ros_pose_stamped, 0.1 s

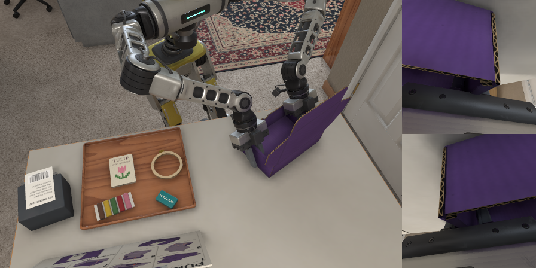R 564 -99 25, 54 0 -84, 0 100 0, 26. L 564 126 22, 53 1 -85, 0 100 1, 15. Base. Camera 858 -523 822, -49 35 -80, 59 80 -2
right_pose: {position: {x: 0.5639, y: -0.0993, z: 0.0246}, orientation: {x: 0.002, y: 0.959, z: 0.001, w: 0.283}}
right_gripper: {position: 0.0255}
left_pose: {position: {x: 0.5643, y: 0.1259, z: 0.0225}, orientation: {x: 0.001, y: 0.961, z: 0.005, w: 0.278}}
left_gripper: {position: 0.0146}
base: {forward: 0.0000, left: 0.0000, turn_left: 0.000}

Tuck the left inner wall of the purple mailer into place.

right_pose: {position: {x: 0.5646, y: -0.1001, z: 0.0166}, orientation: {x: -0.001, y: 0.958, z: 0.002, w: 0.286}}
left_pose: {position: {x: 0.5665, y: 0.1285, z: -0.0026}, orientation: {x: 0.008, y: 0.959, z: 0.015, w: 0.284}}
left_gripper: {position: 0.0256}
base: {forward: -0.0001, left: 0.0000, turn_left: 0.000}
